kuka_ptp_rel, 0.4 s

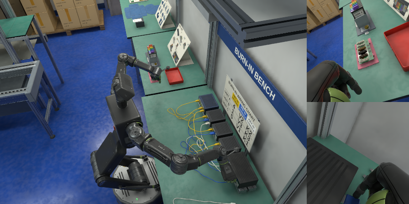R joints 100 66 -119 79 -123 77 -58, 503 -589 81, 19 -5 -98, -11 -99 3, 6, tips 14 30 124, 16 59 125, 7 45 63, -10 43 56, -22 42 51. L joints 125 64 -129 118 -111 101 -38, 427 404 171, 17 1 -99, 1 -100 0, 9, tips 15 -30 124, 15 -64 125, 6 -43 74, -10 -41 66, -21 -39 60. Torso joints 385. Base. Camera -103 -1103 1498, 21 68 -70, 93 -37 -8

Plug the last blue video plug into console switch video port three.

R: PTP_REL {A1 -0.61, A2 -1.41, A3 0.36, A4 -1.15, A5 0.87, A6 2.19, A7 3.32}
R: GRIP(0.0)
L: GRIP(8.5)
